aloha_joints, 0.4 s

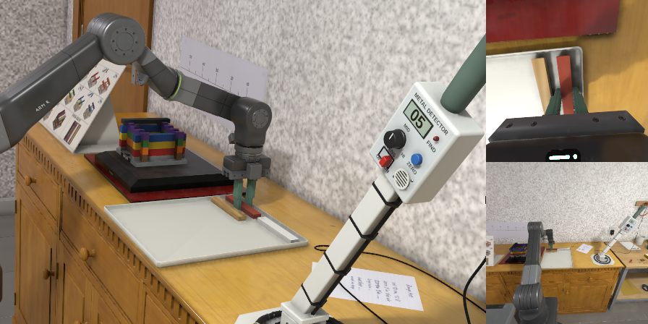R joints -4 63 45 0 71 -87, 753 -15 18, 0 0 -100, 100 2 0, 21. Torso joints 443. Base. Camera -39 -1327 559, 49 83 -27, 87 -48 10
[-0.073, 1.100, 0.789, -0.004, 1.247, -1.513, 0.19, 0.443, 0.000, 0.000, 0.000]

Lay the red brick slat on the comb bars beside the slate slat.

[-0.101, 1.007, 0.746, -0.004, 1.387, -1.361, 0.12, 0.444, 0.000, 0.000, 0.000]
